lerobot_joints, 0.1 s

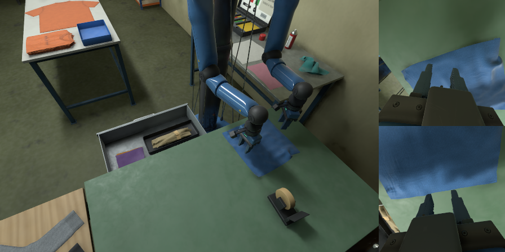R joints -14 15 84 0 -98 -86, 513 -105 224, 0 0 -100, 98 19 0, 38. L joints -10 2 100 0 -103 80, 445 150 228, 0 0 -100, 94 -35 0, 40. Torso joints 798. Base. Camera 914 -516 1007, -59 20 -78, 30 95 2
{"right_j1.pos": -14.5, "right_j2.pos": 14.5, "right_j3.pos": 84.1, "right_j4.pos": -0.1, "right_j5.pos": -98.3, "right_j6.pos": -86.3, "right_grip.pos": 41, "left_j1.pos": -10.3, "left_j2.pos": 2.5, "left_j3.pos": 100.3, "left_j4.pos": -0.1, "left_j5.pos": -102.8, "left_j6.pos": 79.8, "left_grip.pos": 42, "t1.pos": 797.7, "forward.pos": 0.0, "left.pos": 0.0, "turn_left.pos": 0.0}

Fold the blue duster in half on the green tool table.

{"right_j1.pos": -14.5, "right_j2.pos": 14.5, "right_j3.pos": 84.1, "right_j4.pos": -0.1, "right_j5.pos": -98.3, "right_j6.pos": -86.3, "right_grip.pos": 41, "left_j1.pos": -9.9, "left_j2.pos": 3.3, "left_j3.pos": 99.1, "left_j4.pos": -0.1, "left_j5.pos": -102.4, "left_j6.pos": 88.5, "left_grip.pos": 43, "t1.pos": 797.7, "forward.pos": 0.1, "left.pos": 0.0, "turn_left.pos": 0.0}
